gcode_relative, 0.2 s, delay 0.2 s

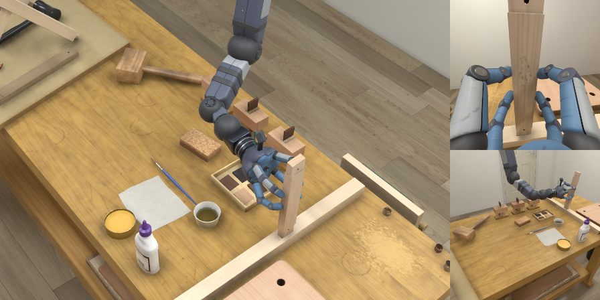R 267 419 198, 9 99 -4, 66 -9 -75, 56, tips 0 -37 146, 34 2 146, 1 35 146, -36 -3 146. Base. Camera 1019 1047 1322, -46 -53 -71, -77 63 3

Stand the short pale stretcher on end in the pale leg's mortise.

G91 G1 X-3.7 Y-2.9 Z-2.5 A1.0 B-1.6 C-0.4 S40.7
